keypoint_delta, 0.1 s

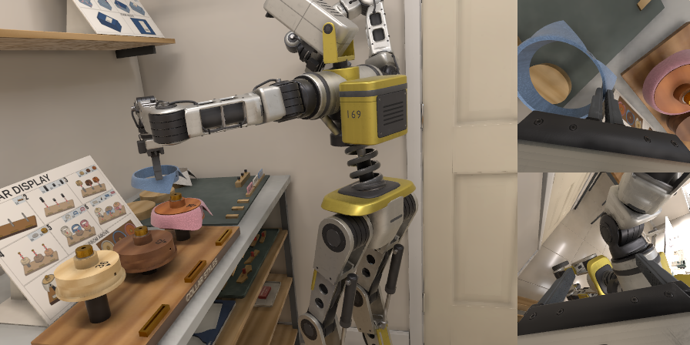R 265 74 1396, 65 64 -40, 29 -70 -65, 110. L -341 294 1192, -1 100 0, 34 1 -94, 6. Base. Camera 467, -3 26 97, 99 11 0

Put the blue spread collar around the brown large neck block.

R500500500500500500500500499 L513475453500500506504500494 B500500500
